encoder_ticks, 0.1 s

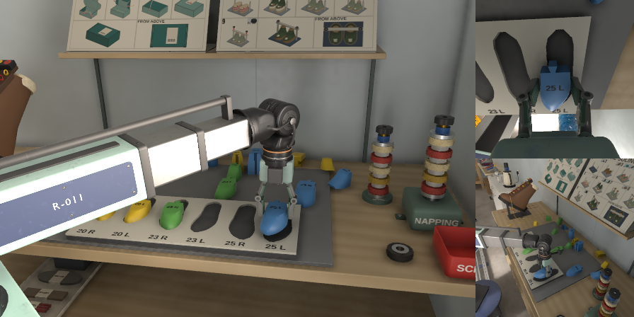R joints 6 94 93 89 1 -94 -42, 687 -62 56, 0 1 -100, 59 -81 -1, 55. Torso joints 531. Base. Camera 38 -641 532, 63 68 -37, 73 -68 -2
2113,3116,93,89,2054,977,1570,55,531,0,0,2048

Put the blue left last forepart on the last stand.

2123,3111,94,90,2050,983,1559,44,531,0,0,2048
